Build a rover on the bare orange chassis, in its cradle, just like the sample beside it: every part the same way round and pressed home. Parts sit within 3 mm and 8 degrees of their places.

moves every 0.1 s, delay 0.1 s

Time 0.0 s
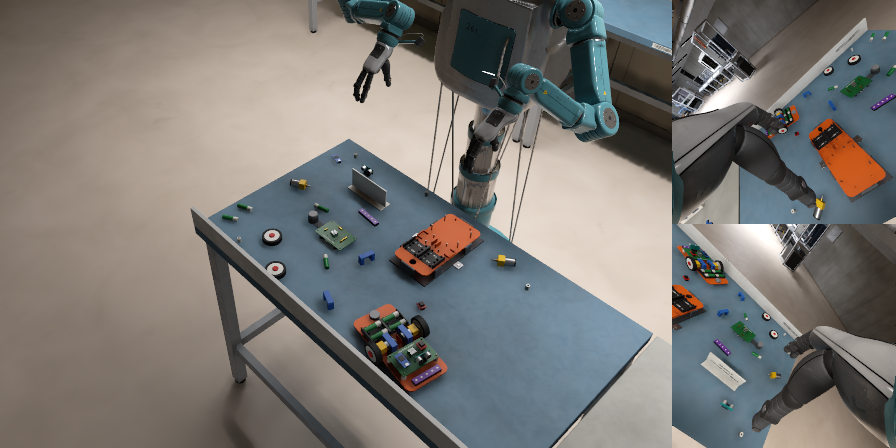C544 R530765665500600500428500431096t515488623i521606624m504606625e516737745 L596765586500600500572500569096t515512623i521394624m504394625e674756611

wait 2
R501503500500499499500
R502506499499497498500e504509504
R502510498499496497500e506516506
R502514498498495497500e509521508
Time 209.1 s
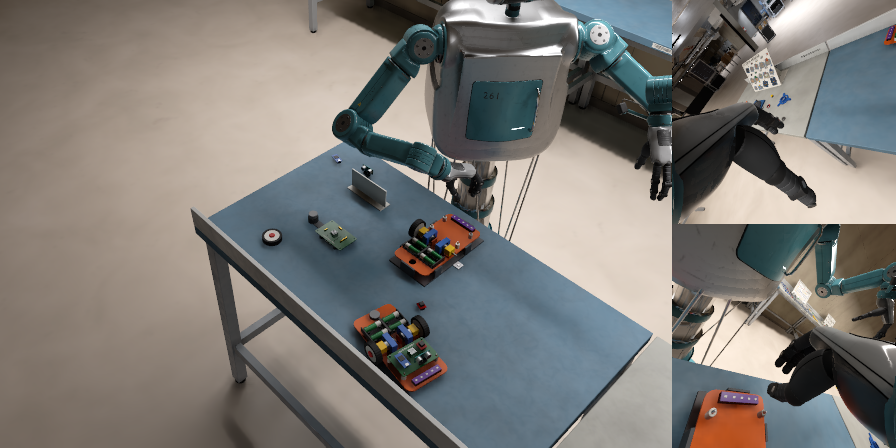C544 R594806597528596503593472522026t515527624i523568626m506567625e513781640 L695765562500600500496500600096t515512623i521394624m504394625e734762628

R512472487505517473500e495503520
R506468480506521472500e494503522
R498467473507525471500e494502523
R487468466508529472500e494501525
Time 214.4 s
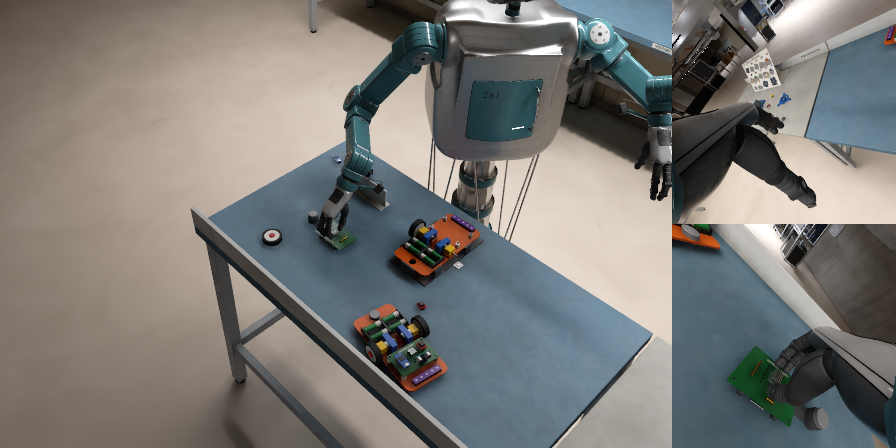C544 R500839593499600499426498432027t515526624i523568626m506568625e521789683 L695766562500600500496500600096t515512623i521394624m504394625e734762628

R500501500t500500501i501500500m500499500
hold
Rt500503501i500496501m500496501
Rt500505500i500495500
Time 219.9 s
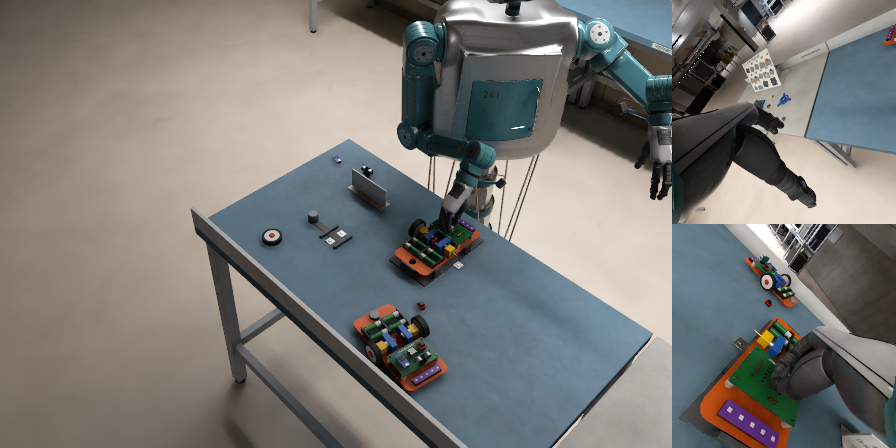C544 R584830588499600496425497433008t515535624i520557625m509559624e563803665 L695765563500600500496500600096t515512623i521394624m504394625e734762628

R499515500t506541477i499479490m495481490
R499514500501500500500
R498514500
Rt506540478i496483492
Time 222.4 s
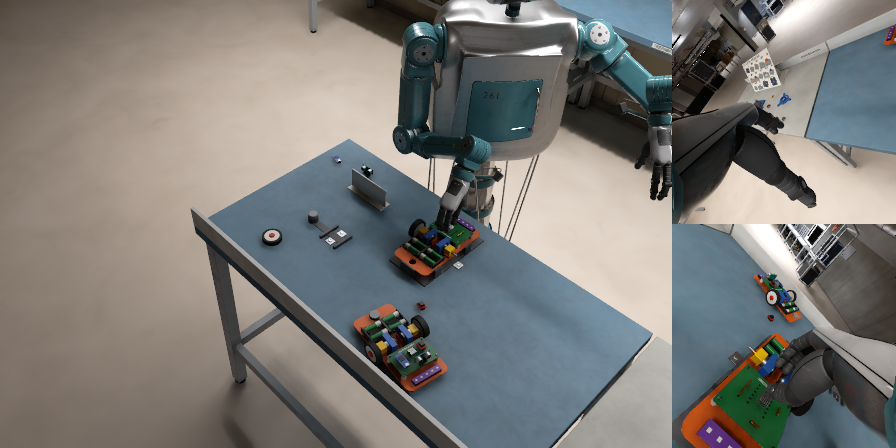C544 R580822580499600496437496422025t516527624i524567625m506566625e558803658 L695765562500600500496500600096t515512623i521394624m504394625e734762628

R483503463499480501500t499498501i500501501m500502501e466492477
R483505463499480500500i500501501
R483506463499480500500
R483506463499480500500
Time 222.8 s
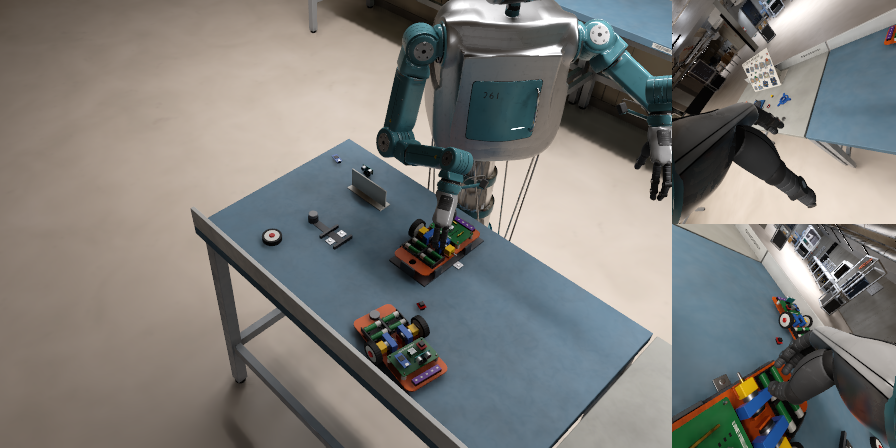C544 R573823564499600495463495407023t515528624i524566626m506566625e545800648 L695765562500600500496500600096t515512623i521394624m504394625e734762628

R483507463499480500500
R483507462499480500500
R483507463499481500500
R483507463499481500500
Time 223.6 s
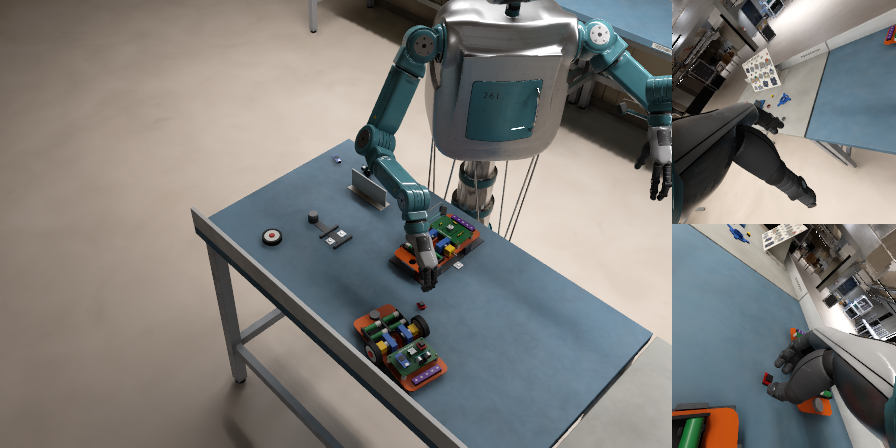C544 R559829533501600493521493402025t515527625i524567626m506567625e529786628 L695765562500600500496500600096t515512623i521394624m504394625e734762628

R494509487499492500500
R498506495499496500500
hold
hold
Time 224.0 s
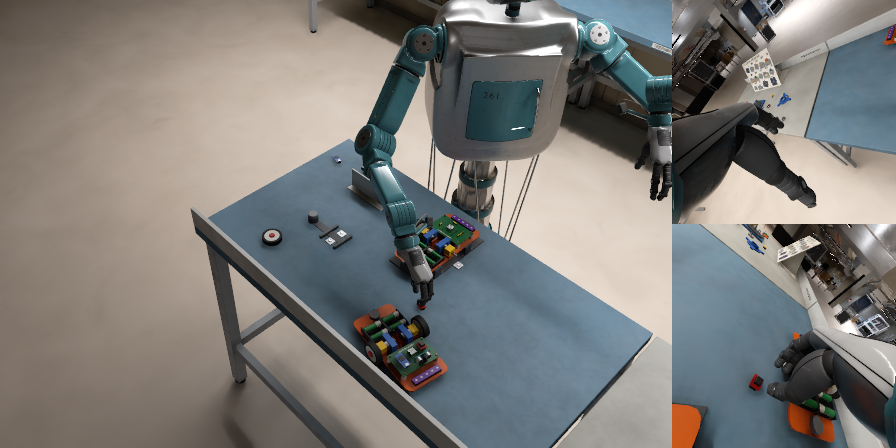C544 R556832526502600492534492406025t515527625i524567626m506567625e529782622 L695766562500600500496500600096t515512623i521394624m504394625e734762628

hold
R503508501500499500500
R506515503501498500500
R507519503501497500500
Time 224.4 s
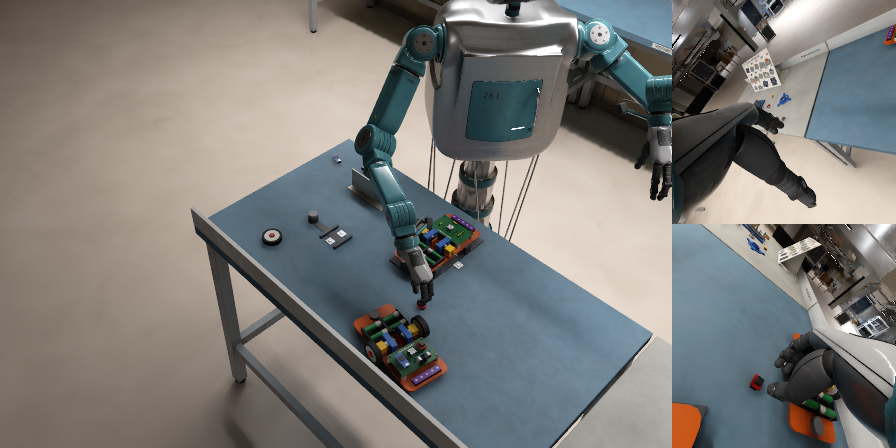C544 R556833526502600492535492407025t515527625i524567626m506567625e529782622 L695765562500600500496500600096t515512623i521394624m504394625e734762628

R504518502500497500500t500502500i500499500m500499500
R502513501i500498500m500498500
R501509501
hold
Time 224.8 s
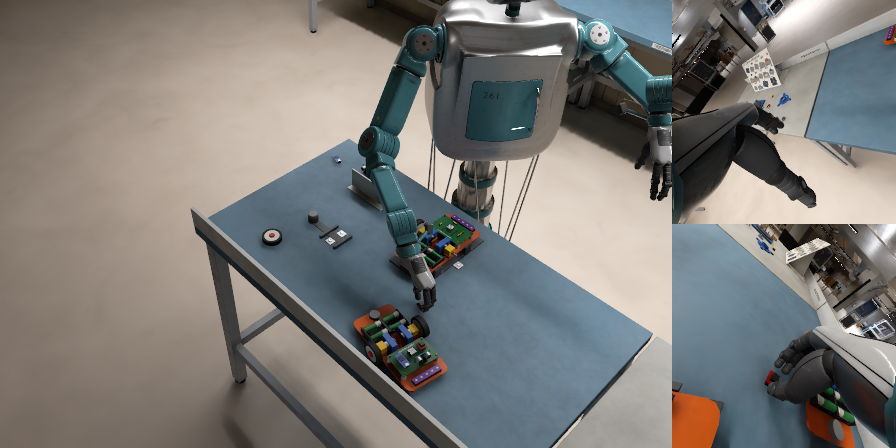C544 R558841527503600493538492408023t515528625i524566626m506566625e532783622 L695766562500600500496500600096t515512623i521394624m504394625e734762628

hold
hold
Rt500506500i500494500m500495500
hold
Rt500506500i500494500m500495500
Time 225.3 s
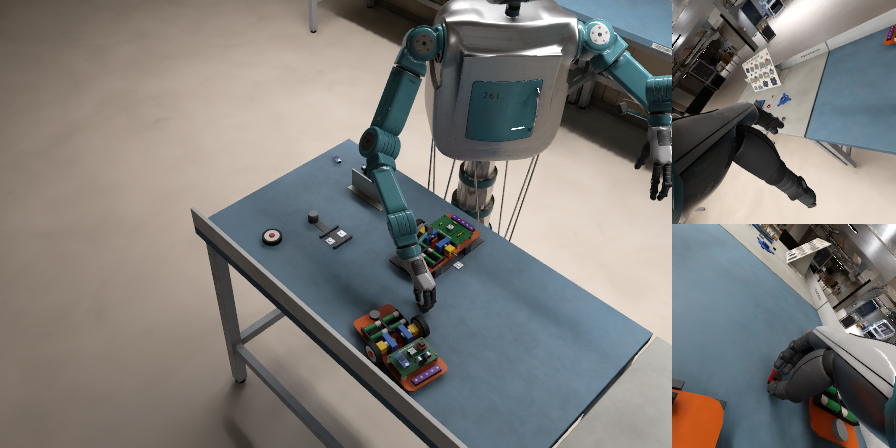C544 R558842528503600493538492408019t515530625i524564626m506564626e532783622 L695765562500600500496500600096t515512623i521394624m504394625e734762628

Rt500501500i500493500m500494500
R500501500i500493499m500499499
Rt500506498i500497498m500498498
Rt501512497i499497498m500497498
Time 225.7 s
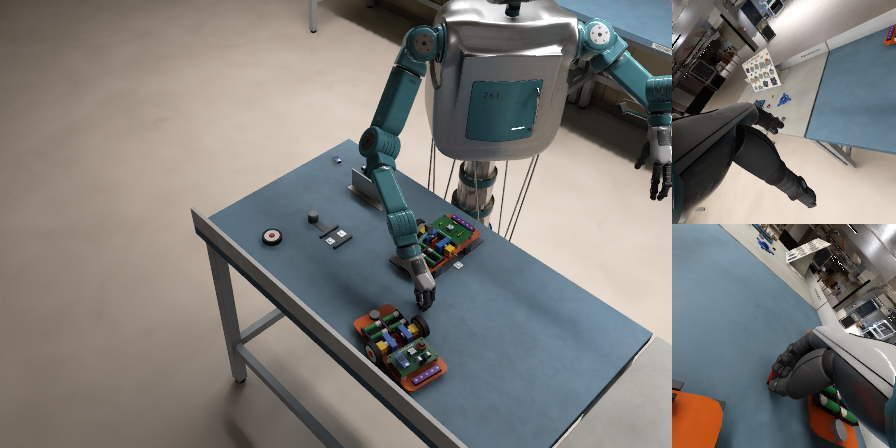C544 R558841527503600493538492408011t515532625i524557626m507559626e532783622 L695765562500600500496500600096t515512623i521394624m504394625e734762628

Rt501513496i499497498m500496498
R500497500i499496498m499495498
R500490500t501511496i499495498m499493497
R500485499t501510497i498494498
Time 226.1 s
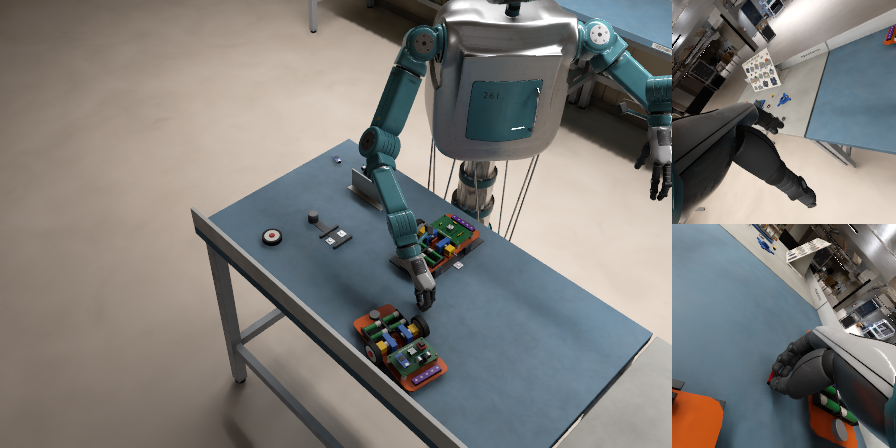C544 R558841528503600493538492408007t515536624i524558625m507560625e532783622 L695766562500600500496500600096t515512623i521394624m504394625e734762628

R500485500m500495498
R500489500i498493498
R500495500t501511497i499493498
hold
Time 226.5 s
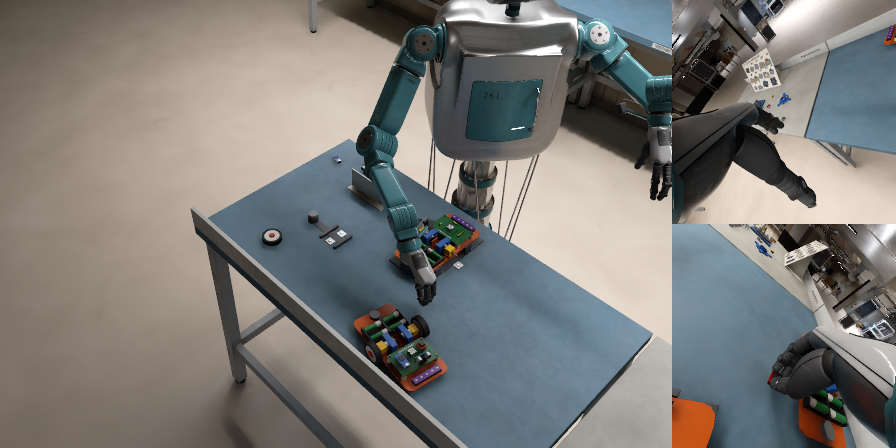C544 R558836528503600493538492408007t515536624i523557625m506558625e530783622 L695765562500600500496500600096t515512623i521394624m504394625e734762628

Rt502512496
Rm500495498
Rt502513496 B500502496
B499507485
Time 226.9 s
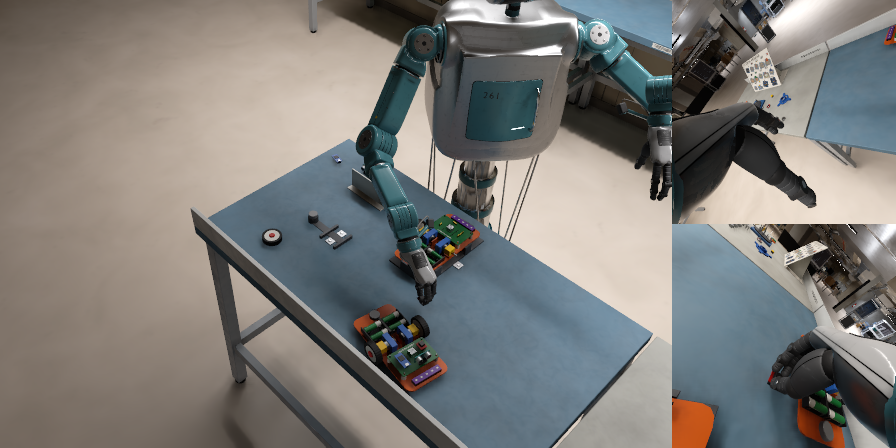C544 R558835528503600493538492408007t515536624i524557625m506559625e530783622 L695765562500600500496500600096t515512623i521394624m504394625e734762628

Ri498493497m499494498 B498513470
B498520455
Rt501514495i498492497 B498525444
B498528436
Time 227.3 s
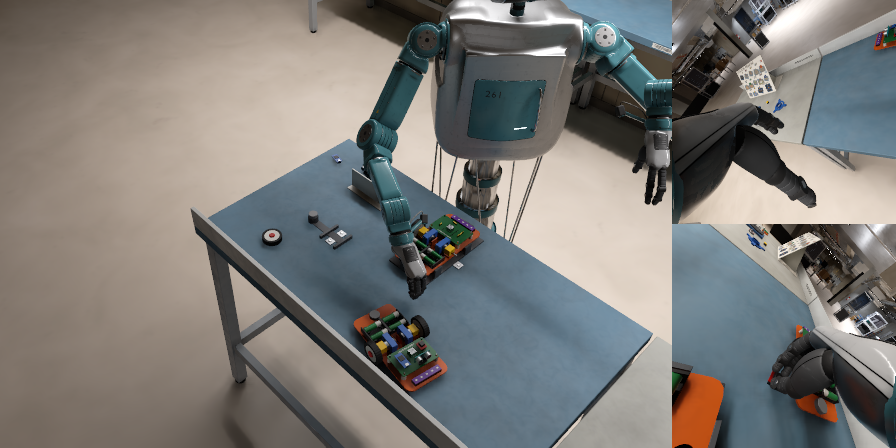C544 R551835534502600492530492405007t515536624i524557625m506558625e531783631 L690765557500600500504500600096t515512623i521394624m504394625e735762619

B498530432
Rm500494497 B498530432
Ri499491497 B498528437
B498524444
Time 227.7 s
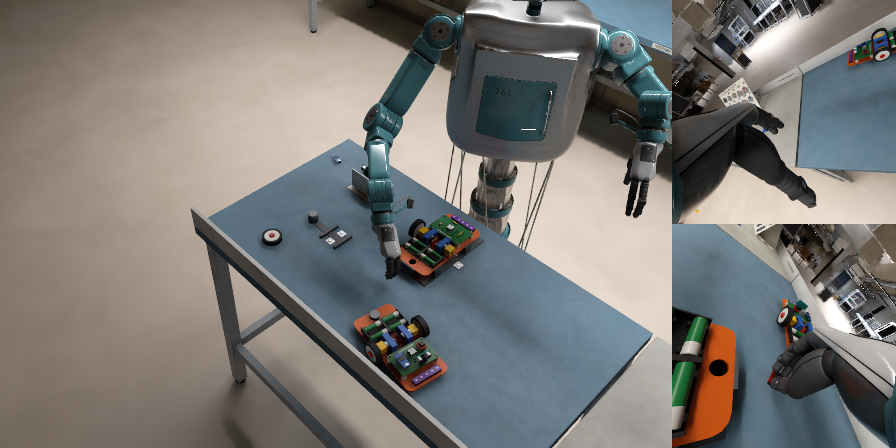C544 R537835552501600492510492401007t514536624i523557625m506558625e537783651 L678765546500600500525500597096t515512623i521394624m504394625e734762598

B498519455
B498513469
B499507484
hold
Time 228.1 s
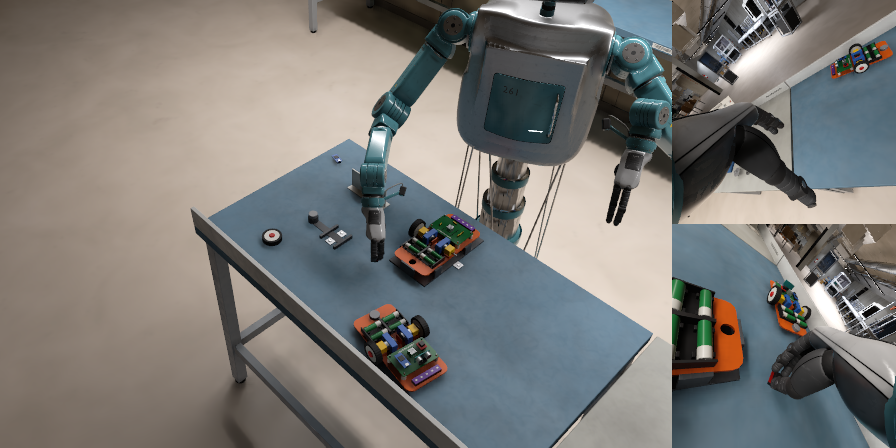C544 R529835567499600492495492400006t514536624i524556625m506558625e543783664 L668766540500600500538500592096t515512623i521394624m504394625e730762583

hold
hold
hold
hold
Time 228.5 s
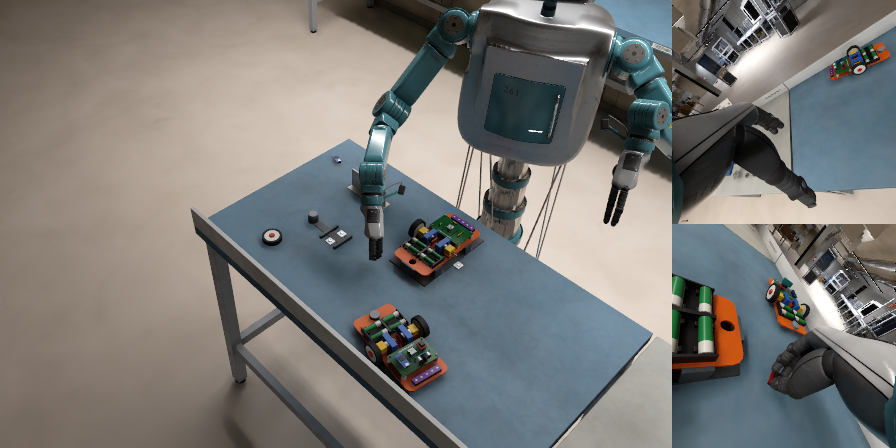C544 R529835567499600492495492400006t514536624i524556625m506558625e543783665 L667765540500600500539500592096t515512623i521394624m504394625e730762583

hold
hold
R502494501500502500500
R506487503500505500500
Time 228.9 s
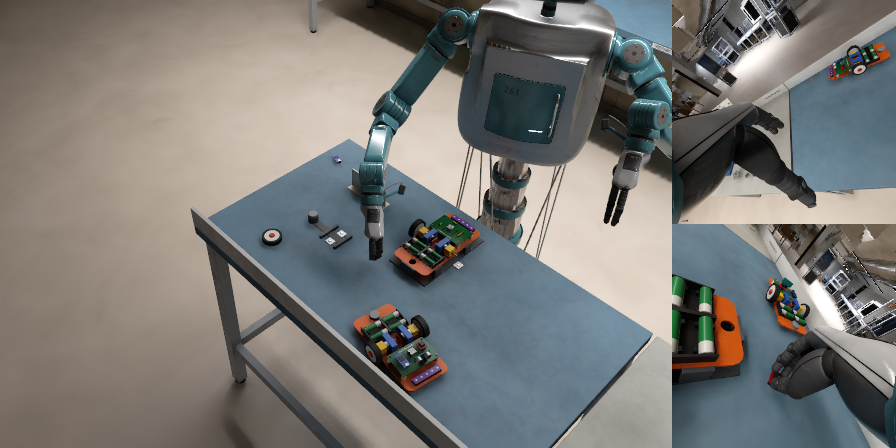C544 R529835567499600492494492400006t514536624i524556625m506558625e544783665 L667766540500600500539500592096t515512623i521394624m504394625e730762583

R515482508500509500500
R525480513500512500500t503515495
R534479518500515500500
R541480521500517500500
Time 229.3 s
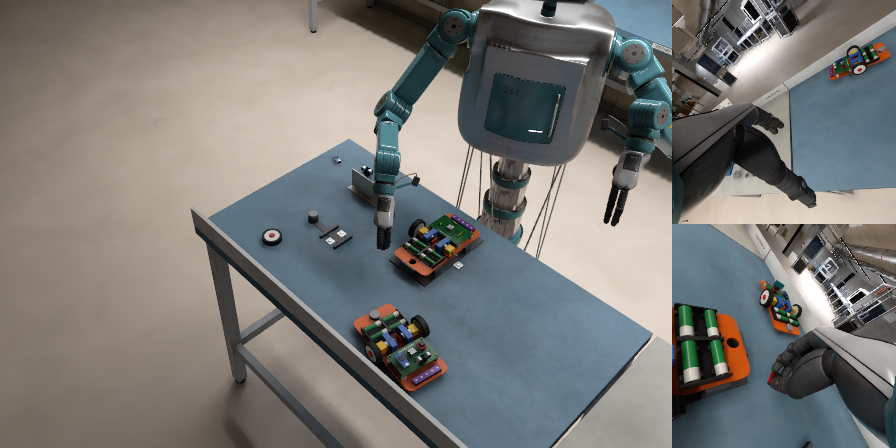C544 R537827571498600492480492402006t514536624i524556625m506558625e545786670 L667766540500600500539500592096t515512623i521394624m504394625e730762583

R544483522501518500500
R545485523501518500500
R545487524500518500500
R546490524500518500500
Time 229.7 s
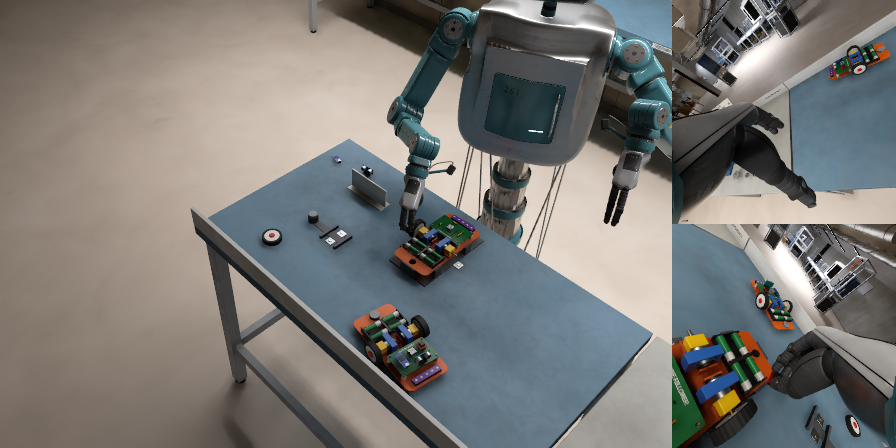C544 R555820581496600493455492411006t514536624i524557625m506558625e555794676 L667766540500600500539500592096t515512623i521394624m504394625e730762583

R546495523501518500500
R543501522501517500500e530510500
R534510517501514500500e517505501
R523518512501511500500e514503502
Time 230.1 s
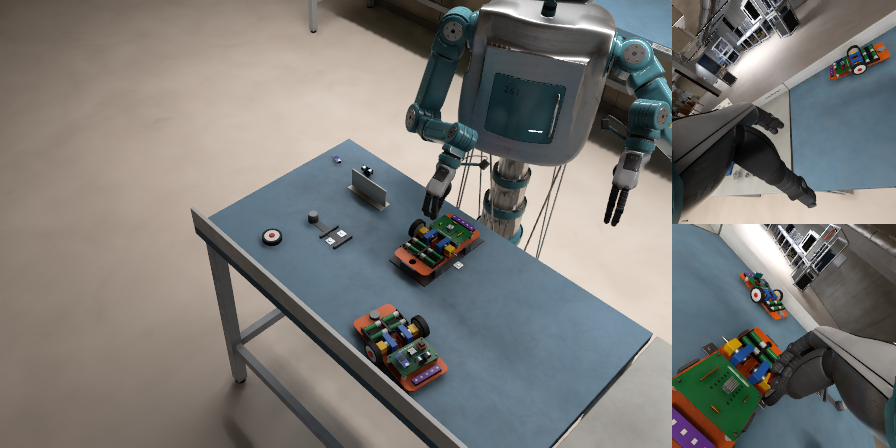C544 R573818591494600493433491426006t514536624i524557625m506558625e570799677 L667766540500600500539500592096t515512623i521394624m504394625e730762583

R513518506501507499500
R506514502501504499500
R501507500
R500503500
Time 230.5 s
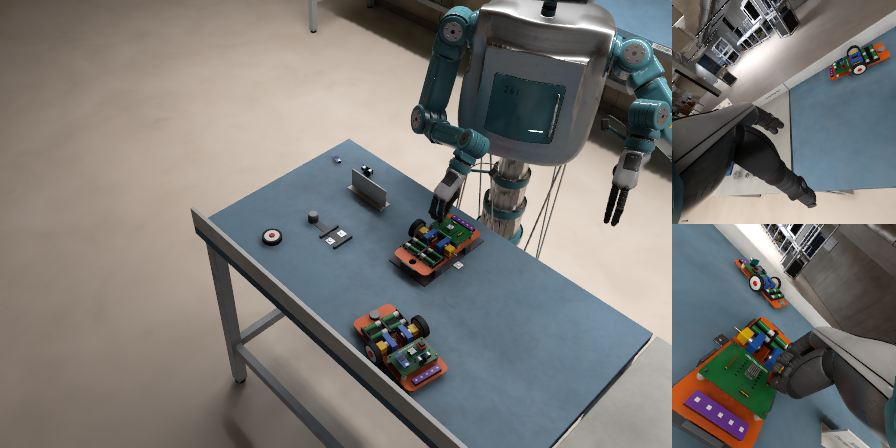C544 R578825593495600495426493433006t514536624i524557625m506558625e574801678 L667765540500600500539500592096t515512623i521394624m504394625e730762583

hold
hold
R500501500500501501500
R500503500500502502500
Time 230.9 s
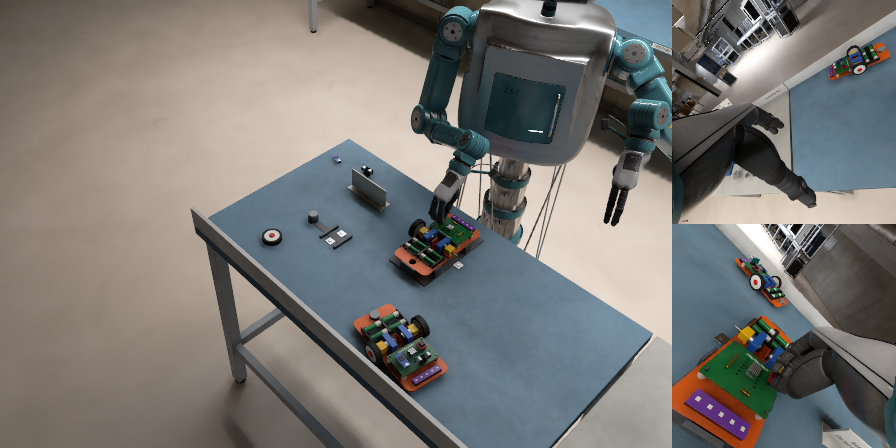C544 R578825593494600495426492433006t514536624i524557625m506558625e574801679 L667765540500600500539500592096t515512623i521394624m504394625e730762583

R500504500500502501500
R500505500
R499506500
R499507500
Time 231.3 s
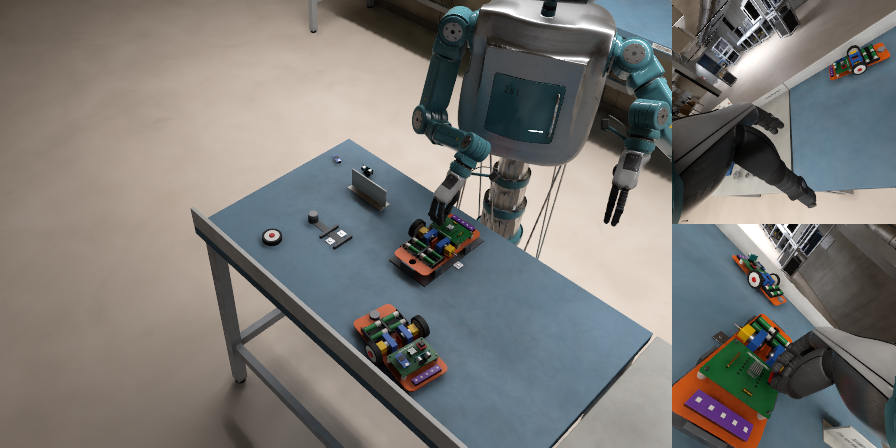C544 R578827593493600495425492434006t514536624i524556625m506558625e575801679 L667765540500600500539500592096t515512623i521394624m504394625e730762583

hold
R500505500500500500500
hold
hold
R499507500t503517494i497490496m500493497
